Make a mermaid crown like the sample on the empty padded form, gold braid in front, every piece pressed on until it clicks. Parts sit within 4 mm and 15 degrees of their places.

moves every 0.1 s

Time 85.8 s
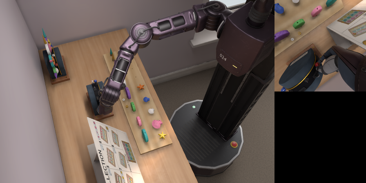C558 R459774408451558565519580443000t509531604i513548605m506538553r491536547l482535543e504701444

R504496496
hold
hold
Rt506516494i503484493
Rt502506498i501494498
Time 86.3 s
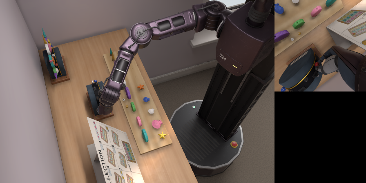C558 R459773408451558565519580443000t511531604i513548605m506538553r491536547l482535543e504701443

R504496495t500499500i500501500
R505494493t500497500i500503500
R506493490t500495500i500505500
R505493489t500490500i499509500m500499504r500499504l500498502
R505492487t501492500m500500504r500499503l500499502
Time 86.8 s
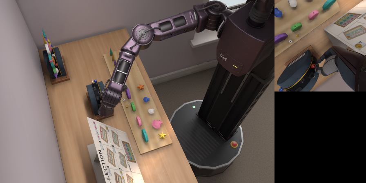C558 R461771404451558565519580443006t511527604i513552605m506538553r491536547l482535543e505701441

R506491487m500500504r500498506l500499505
R505494491t502498500i500502500m499501503r500500503l501499504
Rm500498504r500500503l500500503
R501499500r500500502
Rm500499503l500500501
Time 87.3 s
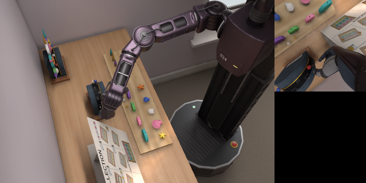C558 R463769400451558565519580443015t513520604i513559605m506536560r491534554l481533548e506700438

hold
Rr500500501
R502498499499500499500t500502500i500499500l501500501
R504497498496499497500t501509498i501492498m500500499r500500499l501500500
R507497500492498494500t500503500i500498500m500500501r500500501l501500501
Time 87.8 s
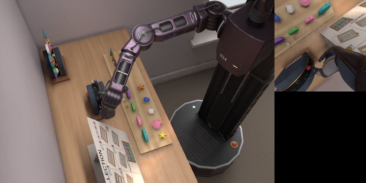C558 R463768400452560563521578441012t513522604i513557605m505536562r491534555l482533550e506700439

R510499504489498491500t501509498i501491498m500500499r500500499l500500499
R513501509487498490500t499500500i500500501m500500501r500500501l500500501e492495533
R515503512486497489500t500509498i501492498m500500499r500500499l500500499
R516504515486497489500t499495501i499504501m500500501r500500501l500500501
R517506518486497488500
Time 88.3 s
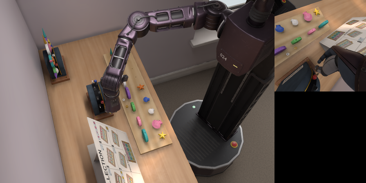C558 R470770404462581545536557427001t513530603i514550604m505536561r491534555l482533549e502699456

R517507521486497488500t500493502
R516508523487497489500
R515509525487498489500
R515511527487497488500
R514513528487497487500
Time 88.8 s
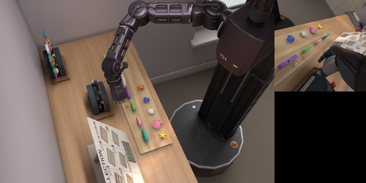C558 R478775416479596521550529418011t513523605i513555605m505536562r491534556l482533550e503704478

R512513529488497487500
R508512527489498489500
R506511522491498491500
R503509515494499493500
R502506508497499495500
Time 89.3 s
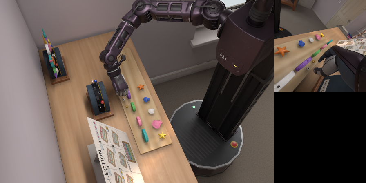C558 R482782428497600502556503417011t513523605i513555605m505536562r491534556l482533550e507710490

R501503503498499497500
R501501501
hold
R501500500
hold
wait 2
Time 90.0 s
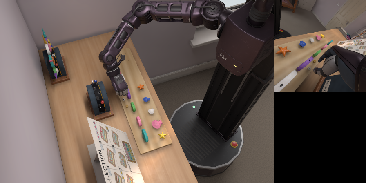C558 R482783429500600500557500418011t513523605i513555605m505536562r491534556l482533550e508711489

R502510498501500500500
R502522497
R502528497e499513488
R501527498e499513487
R501522499e501512491
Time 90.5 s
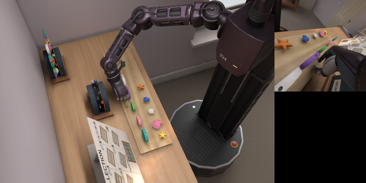C558 R483795428500600501557501418011t513523605i513555605m505536562r491534556l482533550e507716485

R501517500e501511492
R501511500500501500500
hold
R501501500
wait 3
R500499500
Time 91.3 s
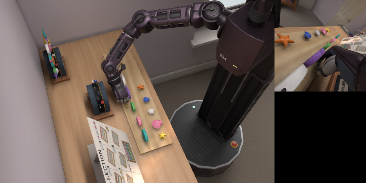C558 R483799428500600501556500417011t513523605i513555605m505536562r491534556l482533550e508719482

R499499500
hold
hold
hold
Rt500506500i500497501
hold
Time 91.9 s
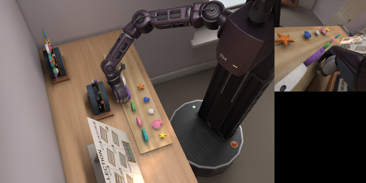C558 R482799428500600501556500417008t513525605i513554606m505536562r491534556l482533550e508719482

Rt500506500i500496500
Rt500505500i501493500
Rt500505500i501493500
Rt500503499i500496499
Rt501508497i501492497m500500498r500500498l501500498
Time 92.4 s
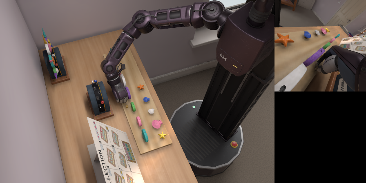C558 R482799428500600501556500417003t513528605i513551606m505536562r491534555l482533550e508719482

Rt501510496i501491496m500500497
Rt501512496i502490496r500500497
R501497499m500500497l501500498
R501494499t501511497m500500497r500500498
R501490500r500500498l500500498
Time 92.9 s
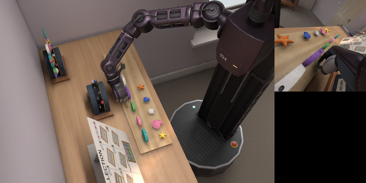C558 R482798428500600501556500417002t512530604i514550605m505537558r492534552l483533547e508719482

R501484500m500500497r500500498l500500498
R501477500
R501472500t502511497m500500497r500500498l500500498
R502469500
R501467499501501500500
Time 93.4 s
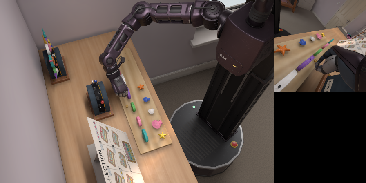C558 R482784428500600501556501417002t513530605i514550605m506537554r492534549l482533544e507712488

R500467497502502501500m500501499r500501498l500501499e498481507
R495467493505505502500
R488465488508508503500
R481467484510509503500
R474470482511509504500
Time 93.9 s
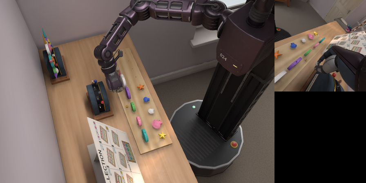C558 R477768424497599512547512413002t513530605i514551605m506538553r492535548l482534544e505703486

R469476481511508506500
R465480480511508507500
R468486484510507506500
R475493489509506505500e497492464
R483498494506504505500
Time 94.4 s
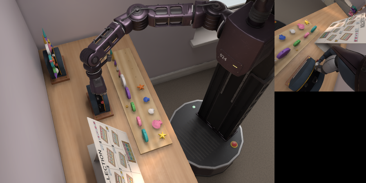C558 R459759416490594532532534411002t513530605i514551605m506538553r492535548l482534544e501698466

R490502497503502504500
R497503500
R500502501501500501500
hold
R501500500500500500500
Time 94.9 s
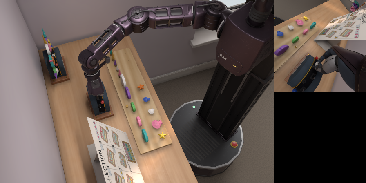C558 R457760416488593535530537412002t513530605i514551605m506538553r492535548l482534544e501698463

hold
hold
hold
R501502501500500501500
R500505502
R500505502
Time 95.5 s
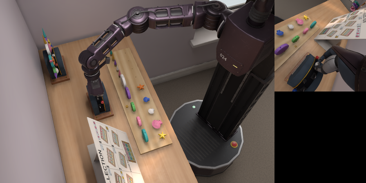C558 R457761416488593534530536412002t513530605i514551605m506538553r492535548l482534544e501699463

R501504501
R501503501
R501502501t503511496i501490497m500500499r500501499l500501499
hold
R501500500
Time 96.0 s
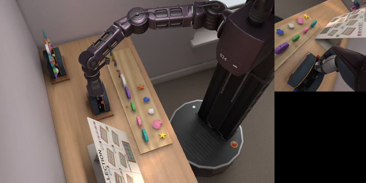C558 R456763417488593534530536412002t514530605i513551606m506538552r492536547l482535543e501700463

hold
R502500500
hold
hold
R501500500t500510497
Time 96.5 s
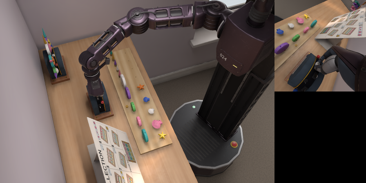C558 R456763417488593534530536412002t514530604i513551606m506538552r492536547l482535543e501700463

R501501500
hold
hold
hold
R501502501t502517494i503484494m500500501l500500501
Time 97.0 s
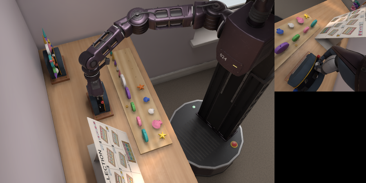C558 R456764417488593534530536412002t514530605i513550606m506538552r492536547l482535543e502700463

R501505502t502524490i504478490
R501506502i504477490
R501507503l501500500
R500508503t504524490
R500509504500500500500i503479491
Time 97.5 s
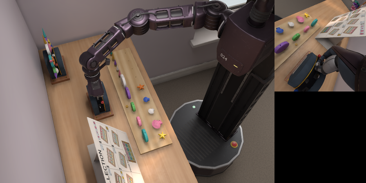C558 R456766417487593534529536411001t512530605i514549605m506538553r492536547l482535543e502701463

R500509504
Rt503524490i503478490m500500499
R500505502
R501502501
R501500500
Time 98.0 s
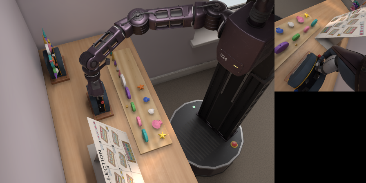C558 R456765417487593533529536411001t511530605i515549605m506538552r492536547l482535543e502701463

R501499500
R501498499
R501497499
hold
Rt506523490
hold
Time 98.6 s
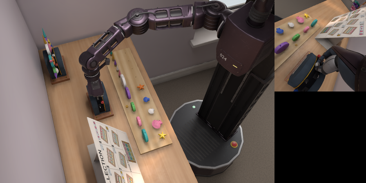C558 R456765417488593534530536412001t511530605i515549606m506538552r492536547l482535543e502701463

hold
R502497499
hold
R502497499
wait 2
R502498500t503512496i501488495
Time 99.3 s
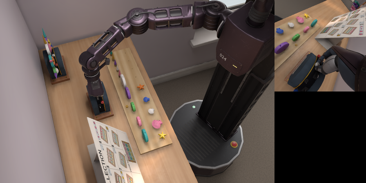C558 R456765417488593534530536412001t511530605i515549606m506538552r492536547l482535543e502701463

Rt500501500i500499500
R502496499t500498500i500502500
R502493498t500496500i500504500
R503490496t501490499i500510499m500499502r500500501l500500501
R503488496i498508500m500499506r500497503l500499503
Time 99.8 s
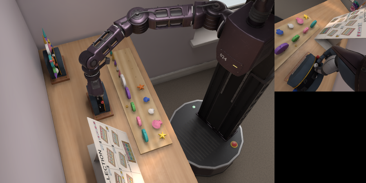C558 R457762416488593534530536412008t511525605i515554606m506537553r492536547l482535543e501700463

R503485495t501494500i498505500m500498506r500498505
R503484495i498501500m500499506r500499503l500498504
R503489496m500501505r500500502l500499503
Rr500500502l500500502
Rl500500501
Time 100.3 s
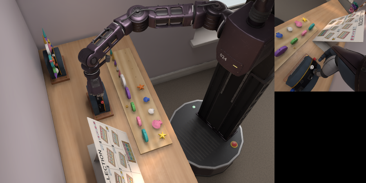C558 R457757414487593534530536412016t512519605i513559606m506536561r492534552l482533548e501697463

Rr500500502l500500501
Rr500500502
hold
R505500501499501500500t501504499i500496499l501500501
R510501502498504498500t501511497i501489497m500500499r500501499l501500500
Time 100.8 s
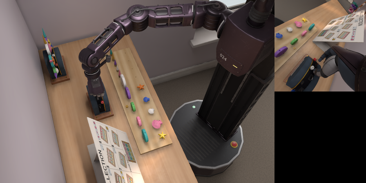C558 R458757414488593534529536411016t512520604i513559605m506537562r492533555l482533549e501697464

R519507504496507495500t501505499i500495499m499500500r500500501l501500501
R529517507494509493500t501510498i501490498m500500498r500500499l500500499e502505530
R536524510492510491500t500495501i499505501m500500501r500500501l500500501
R538527510490510490500t500504499i500497499m500499500r499500500l500500499
R537529508489510490500t499494502i499506502m500500501r500500501l500500501
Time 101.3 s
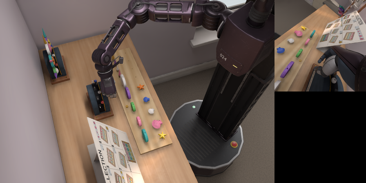C558 R475768418507598521517519403004t513527603i513551604m505537562r492534555l482533549e503701479

R535530505489509490500m500500501r500500501
R530529502489507491500
R521525500491505493500i500502500
R512519499493503495500
R506513499495502497500
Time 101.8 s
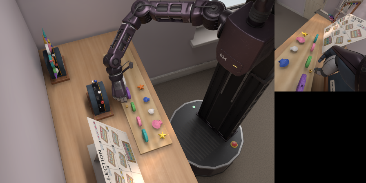C558 R486781418521598504508503400011t512523605i513556605m505537563r492534556l482533550e507710488

R503508499
R502503500499500499500
hold
hold
R501512499
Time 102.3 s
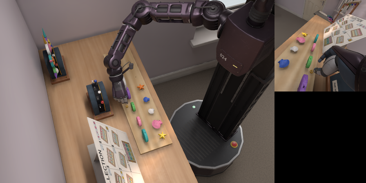C558 R487783418523597502508500400011t512523605i513556605m505537563r492534556l482533550e507711489

R501524499e499510490
R501528500
R500527500
R501523500
R502518500
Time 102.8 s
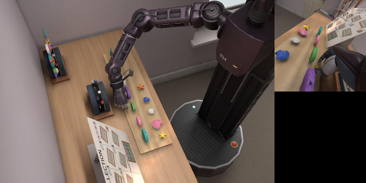C558 R487797418523597502508500400011t512523605i513556605m505537563r492534556l482533550e508718483

R501510500
R501504499
R501501500501500500500
R501501500
hold
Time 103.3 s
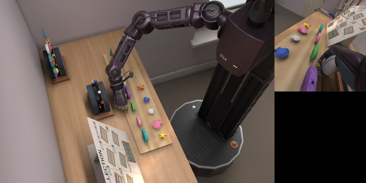C558 R487799418523597502508501400011t513523605i513556605m505537563r492534556l482533550e508720482

hold
Rt500506500i500496500
hold
Rt500506500i500496500
Rt500507499i500495500
Rt500507499
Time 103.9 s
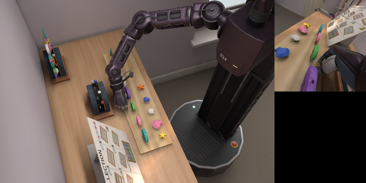C558 R487799418523597503508501400005t513527605i513551606m505537563r492534556l482533550e508720482

Rt500505499
Rt500506498i501496498m500500499r500500499l500500499
Rt500511497i501491497m500500497r500500498l500500498
Rr500500497
R502499499t500511497m500500497l501500498
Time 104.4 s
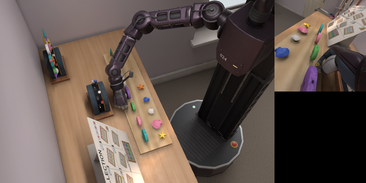C558 R487799418523597503508501400003t513528605i513550605m506537560r492534553l482533548e508720482

R502497499i501492497m500500497r500500498l501500498
R501493499t501508497i501492497r500500498
R500487500t501505498i501495498m500500497r500500498l500500498
R501480500i501496499
R501474500r500501499l500501499
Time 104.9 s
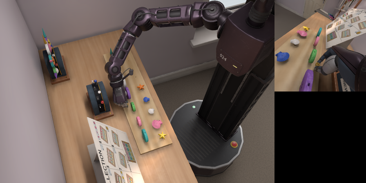C558 R487793418523597502508501400003t512528604i513551605m506537556r492534551l482533546e507717484

R501470500
R501469500e498482509
R499474500498504498500e500485510
R497480501496509497500
R493481503495512496500i500494498m500500501
